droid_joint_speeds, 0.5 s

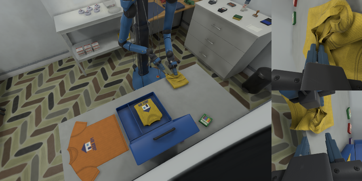R joints -32 -28 121 -23 -39 -51, 411 -71 861, 81 22 -55, 57 -4 82, 40. L joints -30 -12 96 -33 -23 -49, 513 24 820, 87 -25 -42, -42 5 -91, 6. Torso joints 681. Base. Camera 1086 -680 1823, -51 21 -83, 48 87 -8

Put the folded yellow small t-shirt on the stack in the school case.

[0.00, 0.00, 0.00, 0.00, 0.00, 0.00, 0.58, -0.01, -0.05, 0.06, -0.01, -0.02, 0.01, 0.92, 0.000, 0.000, 0.000, 0.000]
